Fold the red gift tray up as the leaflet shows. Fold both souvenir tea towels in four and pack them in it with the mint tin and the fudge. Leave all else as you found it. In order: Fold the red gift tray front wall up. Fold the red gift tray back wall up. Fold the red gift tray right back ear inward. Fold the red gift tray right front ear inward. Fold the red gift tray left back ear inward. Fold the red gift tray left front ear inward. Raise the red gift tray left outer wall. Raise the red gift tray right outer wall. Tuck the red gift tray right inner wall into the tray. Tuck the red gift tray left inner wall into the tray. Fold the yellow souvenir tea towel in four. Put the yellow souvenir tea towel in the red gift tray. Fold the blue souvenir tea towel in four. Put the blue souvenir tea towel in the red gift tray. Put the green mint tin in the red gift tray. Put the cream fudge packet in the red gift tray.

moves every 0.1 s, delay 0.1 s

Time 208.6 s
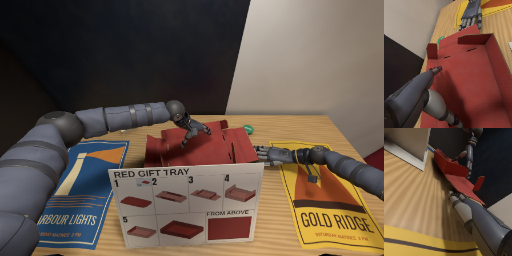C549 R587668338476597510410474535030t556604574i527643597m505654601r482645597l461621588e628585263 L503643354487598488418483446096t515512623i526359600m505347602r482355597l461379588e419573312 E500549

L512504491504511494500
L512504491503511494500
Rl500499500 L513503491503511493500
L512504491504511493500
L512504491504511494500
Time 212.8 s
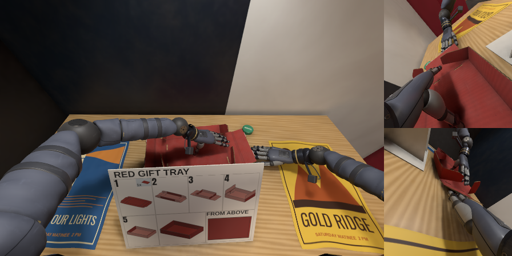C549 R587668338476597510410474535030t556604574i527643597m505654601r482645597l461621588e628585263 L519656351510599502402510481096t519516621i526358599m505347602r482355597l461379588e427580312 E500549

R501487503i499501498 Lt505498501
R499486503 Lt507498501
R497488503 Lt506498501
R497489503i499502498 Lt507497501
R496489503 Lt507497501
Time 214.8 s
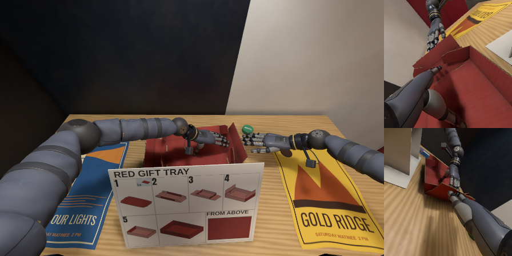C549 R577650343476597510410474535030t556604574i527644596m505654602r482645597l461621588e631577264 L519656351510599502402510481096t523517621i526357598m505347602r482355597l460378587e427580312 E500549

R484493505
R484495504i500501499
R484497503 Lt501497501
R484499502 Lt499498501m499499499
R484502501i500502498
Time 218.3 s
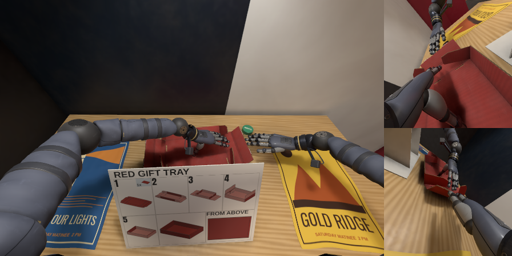C549 R586655346475596510411473536030t556604574i526643597m504654601r482645597l460621588e629581266 L519656351510599502402510480096t522520620i526357598m504346600r482355597l460377586e427580312 E500549

R500501500m502497504 L499501499
R504496507499494495500m502497504 L497490499e494491502
R508489515498488492500e492493524 L494476500
R510483519498485491500m501499500 L487468503500500501500
R511482520498485491500i499500500m499501498 L479469504499500503500
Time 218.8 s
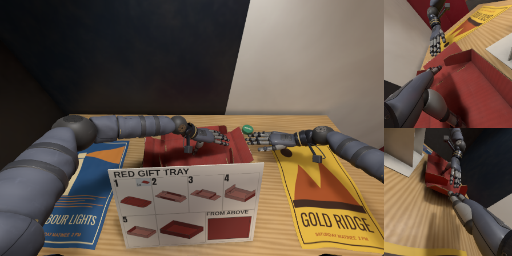C549 R589652350480598506406480526028t556604574i528643597m506651605r482645597l460621588e626579274 L518649351510599502402511481096t522518621i526357598m504346600r482355597l460377586e422573313 E500549

R511483519498486491500m499502497 L475470505499500504500
R511483518498486491500m499502498l500499500 L475473504499500505500
R507489511499491494500 L483482503499500504500
R502496504
R501500500l499504495
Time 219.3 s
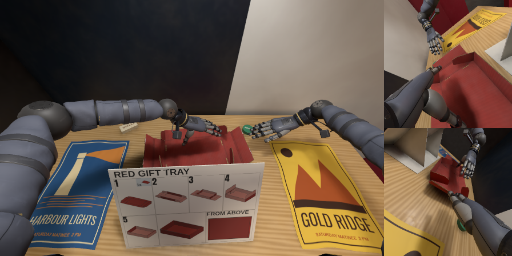C549 R594644357493600501400493505030t555604574i527643597m505653602r482645597l461619590e619576285 L507637353504600501402504480096t522518621i526357598m504346600r482355597l460377586e416565313 E500549

hold
hold
hold
hold
R499500500 L499500500
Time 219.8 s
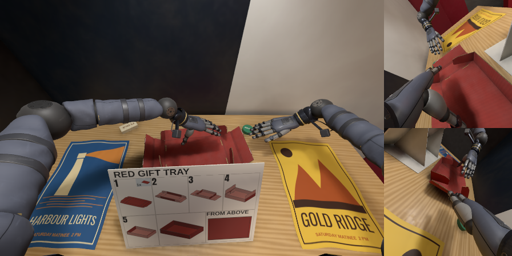C549 R594644358493600501400493505030t555604574i527643597m505653602r482645597l460620588e619576285 L507637353503600501402503480096t522518621i526357598m504346600r482355597l460377586e416565313 E500549

hold
hold
hold
Lt499500500i499503503m500501502
Lt497498501i498512512m500511511r501505505l501501501
Lt495496501i496523519m500525519r503516514l503503503
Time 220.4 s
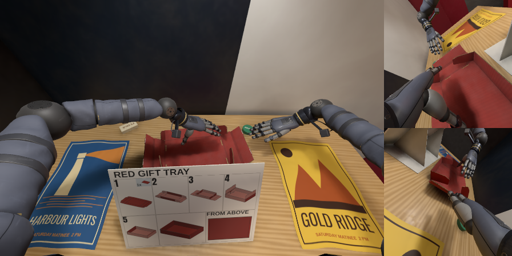C549 R594644358493600501400493505030t555604574i527643597m505653602r482645597l460621588e619576285 L507637353503600501402503480096t521518621i525362604m504349603r482356598l460377586e415565313 E500549

Lt495495502i496526518m500539521r504523518l508511511
Lt496496501i497525514r504527518l510516514
Lm500520507r503522511l508514512
Lm500511502r502515506l504507505
Lr501508502l502503502
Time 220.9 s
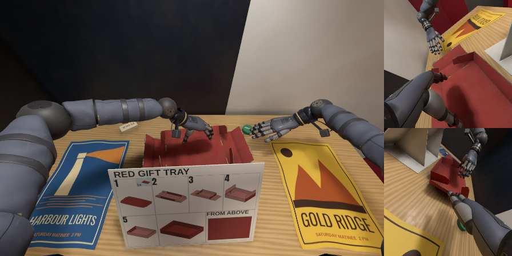C549 R594644358493600501400493505030t555604574i527643597m505653602r482645597l460621588e619576285 L507637353503600501402503480096t515513623i521393624m504388625r487388620l471393600e415565313 E500549

Rl500500499 Ll501502501
Rt509494503i499497504m500498501 Ll501502502
Rt522470519i497486514m499489510r501495505 Ll500501501
Rt516440537i496476520m499473518r503487512l503498502
Rt485415546i495468522m499467518r504471521l507492507
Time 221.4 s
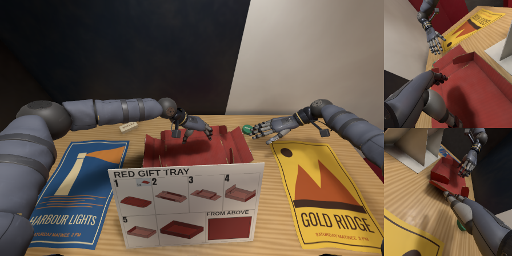C549 R594644358493600501400493505037t570590583i525636606m504647608r483642600l461619590e619576285 L507637353503600501402503480096t515512623i521394624m504393625r488393621l472396602e415565313 E500549

Rt446411534i497477514m500466513r504475517l509491508
Rt444437515i498485507m500477506r502482510l508490508
Rt465466501m500488503r502487505
Rt489486497r501491503l502496503
Rt493495498
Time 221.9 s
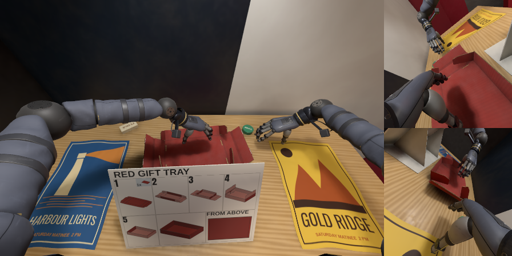C549 R594644358493600501400493505096t521491624i521603625m504607625r487611620l471605602e619576285 L507637353503600501402503480096t515512623i521394624m504393625r488393621l472396602e415565313 E500549

hold
Rt495500500
hold
hold
hold
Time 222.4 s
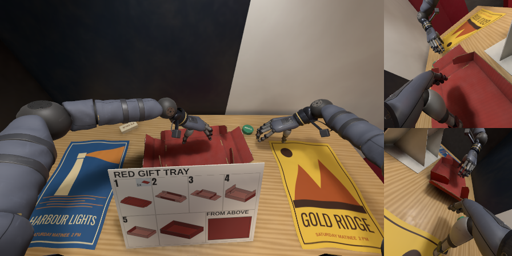C549 R594644358493600501400493505096t515488623i521602625m504607625r488607622l472604602e619576285 L507637353503600501402503480096t515512623i521394624m504393625r488393621l472396602e415565313 E500549

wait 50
R497501499500499501500t500504501i501500500m500497500r500497500l500498501 L488494502500501500500t500494501i500505501m500503500r500504500l500502501e491495497
R494501499500498502500t500512501i500491500m500489500r500489500l500492504 L475488505500503501500t500484501i500516501m500511500r500512500l500508504e483492494
R493501498500498502500t500513501i500491500m500488500r500488500l500492504 L469486507500504502500t500483501i500516501m500512500r500513500
R493501498500499502500t500512501i500492499m500488500r500488500 L469486506499504502500t500486500i500513500m500512500r500513500
R493502499500499503500i500492499m500488500r500488500l501495503 L470486506499503502500t500486500i500513500m500512500r500513500l501505503
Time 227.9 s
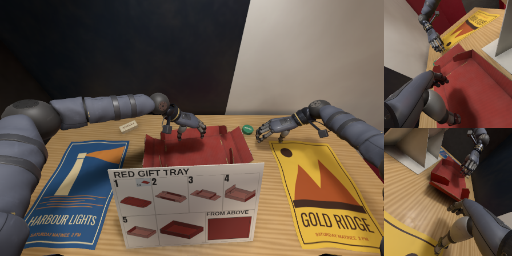C549 R592645357491600501400491503085t515496625i521594626m504598625r488598622l472598605e619577286 L498633355502600501401502484079t515499624i521408625m504402625r488403621l472402605e410563311 E500549

R494502499500498503500t500505499i500489500m500488500r500488500l501488503 L471487506500503501500t500485500i500513500m500512500r500513500l501512503
R494502498500498502500t500508499i500488500m500488500r500488500l500483503 L473492507500502501500t500485500i500512500m500512500r500513500l501519503
R493502498500499502500t500509500i500488500m500488500r500488500l500488501 L474498507t500489500i500512500m500512500r500512500l500511501e489497494
R492502499500499502500t500509500i500495500m500495500r500495500l500494499 L475500507t500491500i500512500m500512500r500512500l500506499
R493501499500498502500t500510500i500495500m500495500r500495500l500501499 L475500508t500492500i500510500m500512500r500512500l499506499
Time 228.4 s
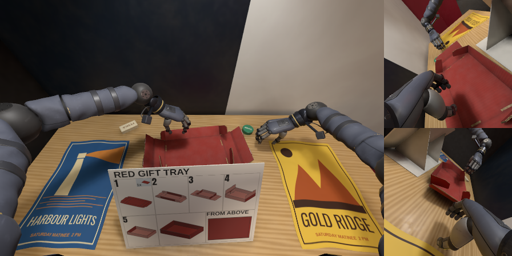C549 R588646356486599500401486500055t515509625i521579626m504580626r488580622l473580610e618579286 L483628358500600500401500488041t515479624i521426625m504420625r488422621l473421610e402561306 E500549

R493501499500498503500t500504500m500499500l500497500 L476500508i500505500m500512500r500510500l500511500
R494502499500498503500t501516497i500489498m500493498 L476500507t500498500i500503500m500505500r500504500l500511500
R494502498t500501500i500499500m500499500 L475500507t500498500m500505500r500503500l500505500
R494502498500499502500t501514497i500494499m500495499 L477501507t501494498i500505499m500501499r500501500l500503500
R493501498500498503500t499495501i500505501m500502501 L486505504t500499500i500501500m500502500
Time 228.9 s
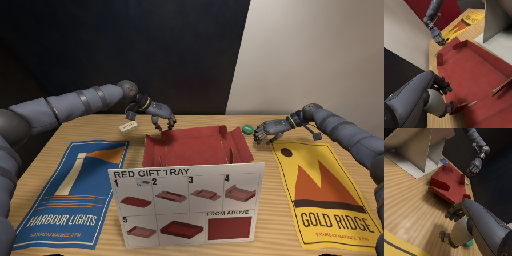C549 R584647356482598500402482497034t515523624i521570625m504573625r488575622l473577610e616581286 L468628363500600500401500488021t515472624i521436625m504434625r488435621l472432609e396563302 E500549

R493502499 L495511501t501494498i500504499m500502499
R493502499500499502500 L500513501t500502501i500498500m500500501
R494502499500498503500 L501512501t500496499i500502499m500501499e503504501
R494501499 L501512500t499503502i500497501m500500501e502503500
R493501499500499502500 L500513499e503504502
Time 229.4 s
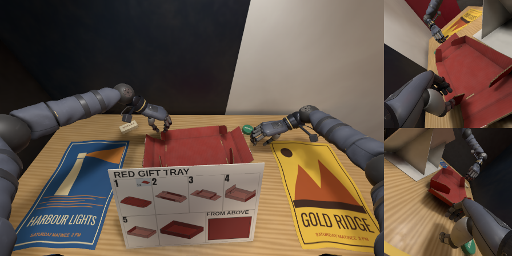C549 R581648355477597499403477494040t515519624i521574625m504574625r488575622l473577610e615582287 L466633364500600500401500488016t515468623i521438625m504436625r488435621l472433610e396566302 E500549

R493502498499498502500 L500513499t500503501
R494502498500498502500 L500511500
R496501499 L500507500
R499500500500500501500
hold
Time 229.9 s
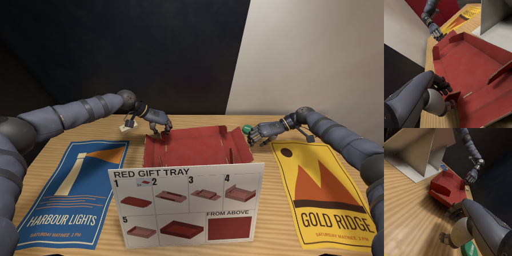C549 R578649354474597498404474492040t515519624i521574625m504575625r488575622l473577610e614583287 L466639363500600500401500488019t515470624i521436626m504436626r488435621l472433610e398568302 E500549

hold
hold
hold
L500499500
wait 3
Lt500495500i500506500m500506500r500504500l500506500
hold
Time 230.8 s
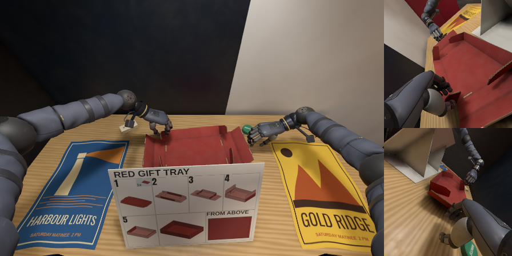C549 R578649355474597498404474492040t515519624i521574625m504575625r488575622l473577610e614584288 L466639363500600500401500488019t515470624i521436626m504436626r488435621l472433610e397568302 E500549

Lt500495500i500506500m500506500r500504500l500506500
Lt500495500i500506500m500506500r500504500l500506500
Lt500496500i500506500m500506500r500504500l500506500
Lt500496500i500507500m500506500r500504500l500506500
Lt500495500m500504499r500505500l501505500
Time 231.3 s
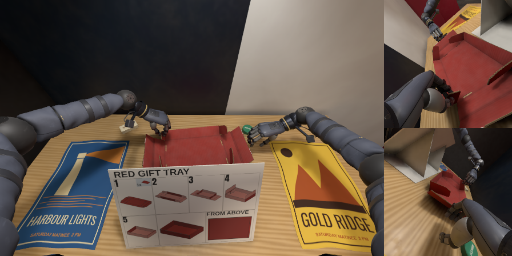C549 R578649355474597498404474492040t515519624i521574625m504575625r488575622l473577610e614584288 L466639363500600500401500488001t515463625i521446626m504446626r488443621l472444610e397568302 E500549

Lt500495498i499503498m500502498r500510500l501507500
Lt501487495i499506497m500503498
L500500500t502480491i499510495m501506497
Lt502480491i499511495m501507497
Lt502481492i499512495r500503499
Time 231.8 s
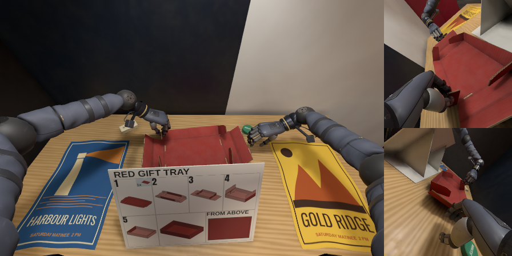C549 R578649355474597498404474492040t515519624i521574625m504575625r488575622l473577610e614584288 L466639363500600500401500488000t515460624i521447626m504447626r488452622l473451610e398568302 E500549

hold
Li499513495
hold
Lr500496500l500496500
hold
hold
